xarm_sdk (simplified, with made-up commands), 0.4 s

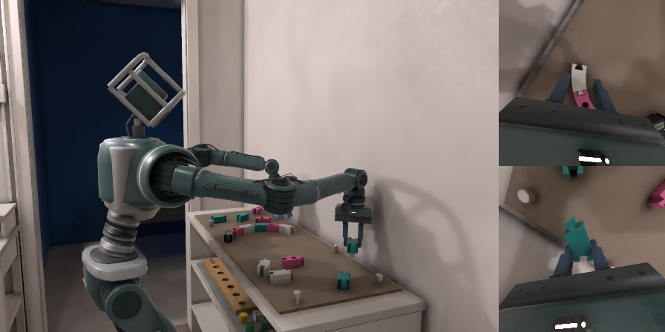R 567 -444 93, 1 0 -100, -62 78 0, 32. L 612 -41 83, 6 -39 -92, -99 -17 0, 44. Base. Camera -369 -1279 512, 54 83 -14, 84 -54 0
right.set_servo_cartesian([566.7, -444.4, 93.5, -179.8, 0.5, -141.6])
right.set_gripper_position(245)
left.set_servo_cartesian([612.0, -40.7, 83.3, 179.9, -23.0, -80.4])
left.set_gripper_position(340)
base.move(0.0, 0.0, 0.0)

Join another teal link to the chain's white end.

right.set_servo_cartesian([559.1, -387.7, 93.2, -179.6, 0.4, -105.2])
right.set_gripper_position(168)
left.set_servo_cartesian([595.2, -2.5, 81.1, 179.9, -17.8, -110.4])
